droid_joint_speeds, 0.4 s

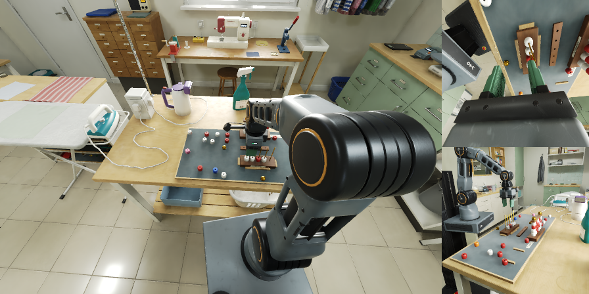R joints 5 1 125 0 54 -81, 395 -29 172, 1 -1 -100, 97 -23 1, 44. Torso joints 510. Base. Camera 15 154 672, 63 -10 -77, -16 -99 0

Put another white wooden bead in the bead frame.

[-0.63, 0.21, 0.27, 0.00, -0.48, 0.63, 0.53, 0.000, 0.000, 0.000, 0.000]
